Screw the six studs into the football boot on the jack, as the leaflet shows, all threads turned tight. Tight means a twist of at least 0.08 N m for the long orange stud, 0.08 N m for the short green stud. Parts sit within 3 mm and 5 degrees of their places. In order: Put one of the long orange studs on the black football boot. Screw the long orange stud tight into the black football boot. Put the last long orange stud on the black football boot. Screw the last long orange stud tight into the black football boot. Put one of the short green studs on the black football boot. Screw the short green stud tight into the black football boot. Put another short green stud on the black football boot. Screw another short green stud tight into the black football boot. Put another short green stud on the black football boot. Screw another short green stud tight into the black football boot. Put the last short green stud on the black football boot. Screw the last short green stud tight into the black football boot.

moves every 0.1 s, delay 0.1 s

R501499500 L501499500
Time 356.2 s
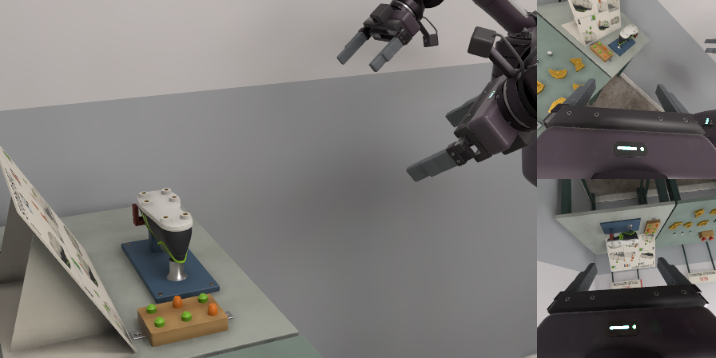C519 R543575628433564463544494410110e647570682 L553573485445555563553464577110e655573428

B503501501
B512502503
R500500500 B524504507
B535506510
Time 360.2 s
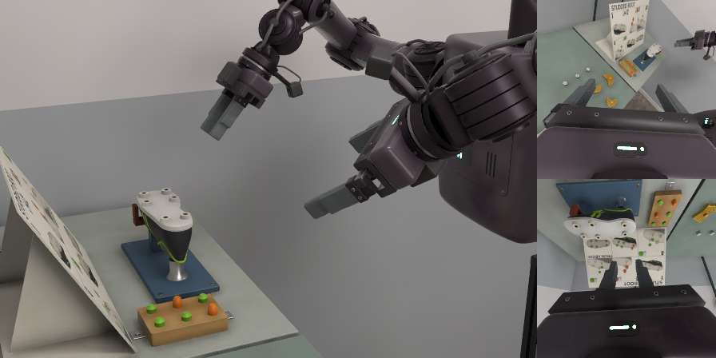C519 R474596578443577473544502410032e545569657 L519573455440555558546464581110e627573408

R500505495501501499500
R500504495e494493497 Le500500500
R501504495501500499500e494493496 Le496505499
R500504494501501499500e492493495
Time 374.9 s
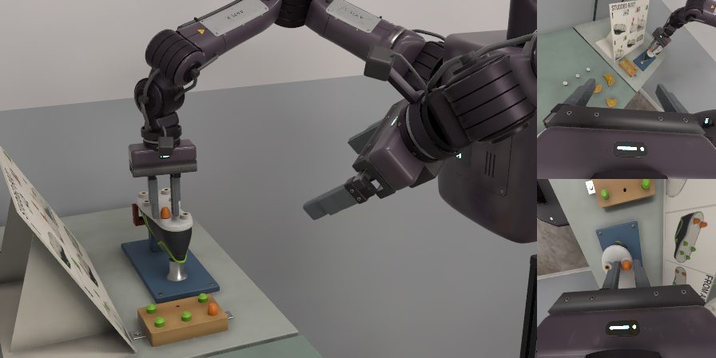C519 R454631570500600500408500460024e512540614 L519573455440555558546464581110e627573408

R501500501500447500500e498502498
R501499500500446500500
R501500501500446500500e498502498
R501499501500446500500
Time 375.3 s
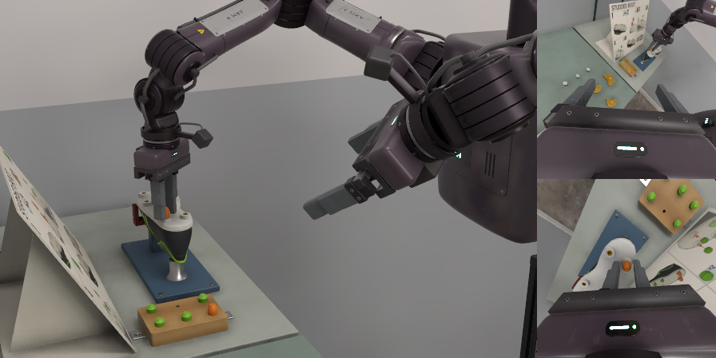C519 R454631570500600500468500405024e512540614 L519573455440555558546464581110e627573408

R501499501500446500500e498502498
R501499500500446501500
R501500501500446500500e498502498
R501499501501446500500
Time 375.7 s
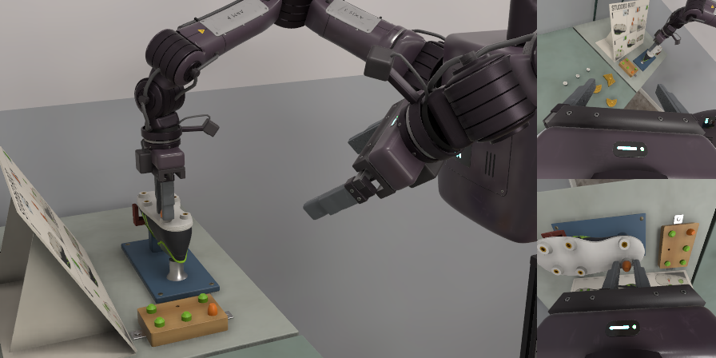C519 R454631570500600500549500413024e512540615 L519573455440555558546464581110e627573408

R501500501500447500500e498502497
R501499500500446500500
R501499501500446500500e498502498
R501499501500446500500
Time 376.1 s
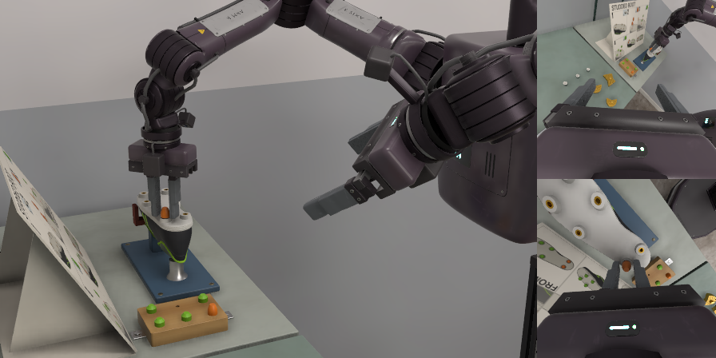C519 R454631570500600500598500478024e512540614 L519573455440555558546464581110e627573408

R501500502500446500500
R501499501500446500500e499498495
R501499500501450500500e498502497
R501500501500470500500
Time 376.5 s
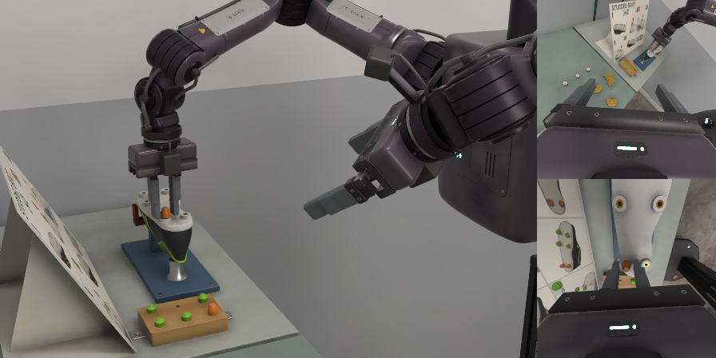C519 R454631570500600500582500557024e512539614 L519573455440555558546464581110e627573408

R501499501500490500500
hold
hold
R501500501500500500476
hold
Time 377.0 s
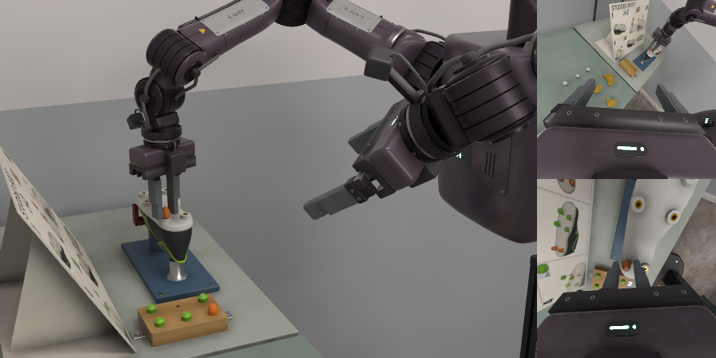C519 R454631570500600500571500571024e512539614 L519573455440555558546464581110e627573408

hold
hold
hold
hold
R501499501500504500500
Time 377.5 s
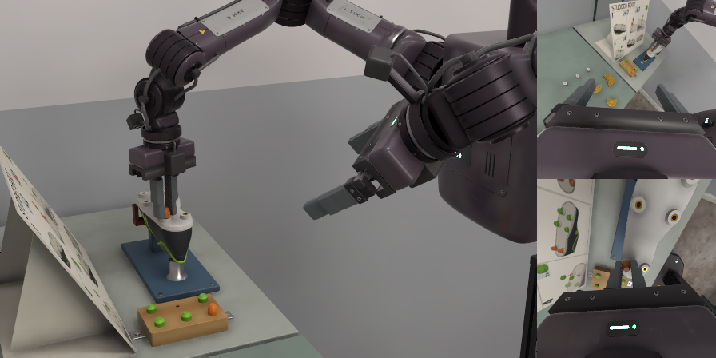C519 R454631570500600500571500571016e512539614 L519573455440555558546464581110e627573408

R501499501500524500500
R501499501500544500500
R501499501499552500500
R502499501499554500500
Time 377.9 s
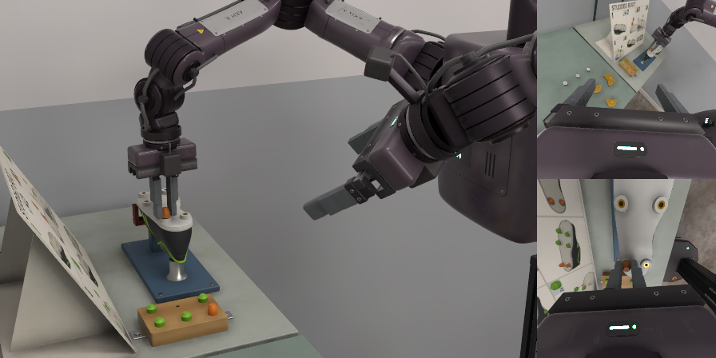C519 R454631570500600500591500541016e511541615 L519573455440555558546464581110e627573408

R502499501500554500500
R501499501500554500500
R501499501500554501500e497506499
R501499501500554501500
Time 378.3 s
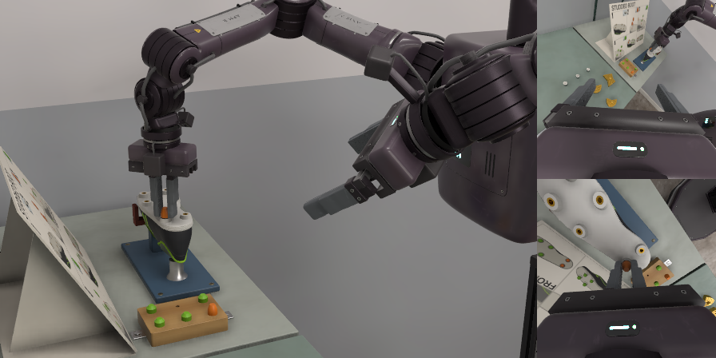C519 R454631570500600500592500460016e510546617 L519573455440555558546464581110e627573408

R501499501499554500500e499500497
R501499501499554500500
R501499501500553500500e498501497
R501500501500554500500e498498495
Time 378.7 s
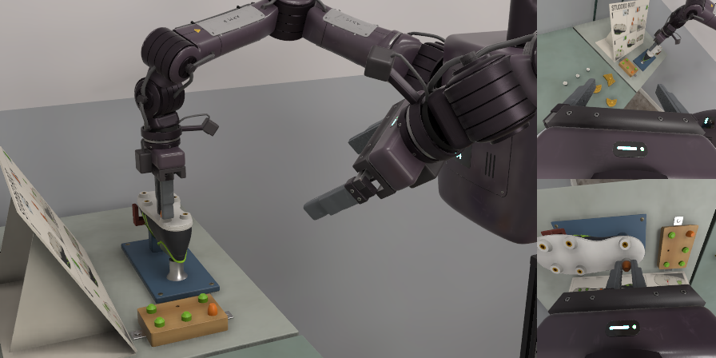C519 R455631570500600500532500405016e510547617 L519573455440555558546464581110e627573408

R501500501500554500500
R501499501500554501500e499499497
R501499502500554501500
R501499502500554500500e498500496
